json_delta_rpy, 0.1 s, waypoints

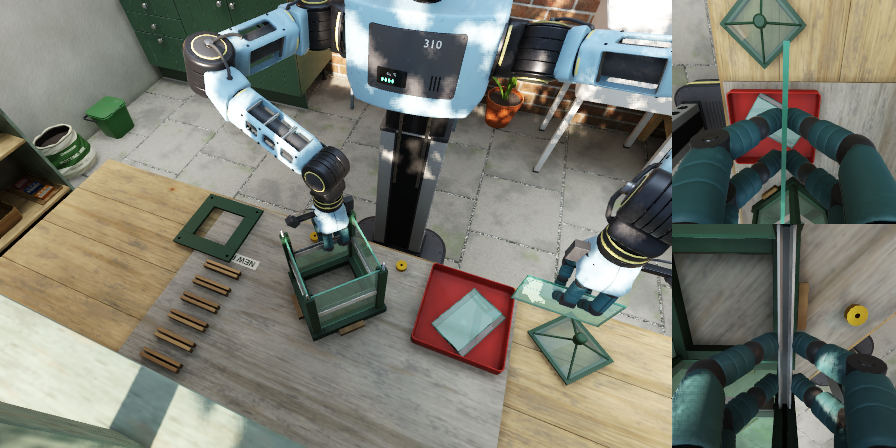R 428 -80 121, 1 -1 -100, -72 -70 0, 4, tips 19 -9 131, 19 11 131, -19 11 131, -19 -10 131. L 486 362 260, 0 0 -100, 100 -4 0, 0, tips 19 6 131, 19 -6 131, -19 -6 130, -19 6 130. Camera 846 125 810, -54 -25 -80, -35 93 -5

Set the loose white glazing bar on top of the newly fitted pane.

{"right": {"position": {"x": -0.3, "y": -0.7, "z": -5.5}, "rotation": {"roll": -0.2, "pitch": -0.4, "yaw": 0.0}, "grip": 0.00, "thumb": {"thumb_x": 0.0, "thumb_y": 15.6, "thumb_z": -7.3}, "index": {"index_x": 0.0, "index_y": -25.9, "index_z": -14.0}, "middle": {"middle_x": 0.0, "middle_y": -22.9, "middle_z": -12.4}, "ring": {"ring_x": 0.0, "ring_y": 21.9, "ring_z": -11.2}}, "left": {"position": {"x": -0.6, "y": -0.1, "z": -0.1}, "thumb": {"thumb_x": 0.3, "thumb_y": -22.0, "thumb_z": -12.0}, "index": {"index_x": 1.0, "index_y": 37.0, "index_z": -30.0}, "middle": {"middle_x": 1.0, "middle_y": 33.0, "middle_z": -25.0}, "ring": {"ring_x": 1.0, "ring_y": -34.0, "ring_z": -27.0}}}
